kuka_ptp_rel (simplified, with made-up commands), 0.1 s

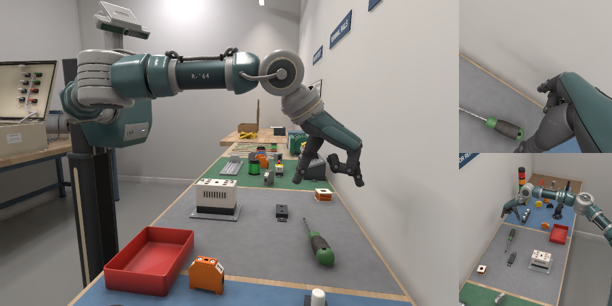R joints 100 38 -102 48 110 -55 -3, 751 -267 161, -4 14 -99, 98 21 -1, 70, tips 15 -12 123, 16 103 125, 6 43 75, -10 40 66, -21 39 60. Torso joints 597. Base. Camera 713 -770 302, -30 94 -19, 95 30 0

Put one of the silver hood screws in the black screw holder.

PTP_REL {A1 -0.20, A2 1.75, A3 0.90, A4 3.47, A5 0.36, A6 -0.34, A7 -2.01}
GRIP(58.7)
SET_thumb({thumb_x 0.0, thumb_y 5.9, thumb_z 1.0})
SET_index({index_x 0.9, index_y -5.9, index_z 0.3})
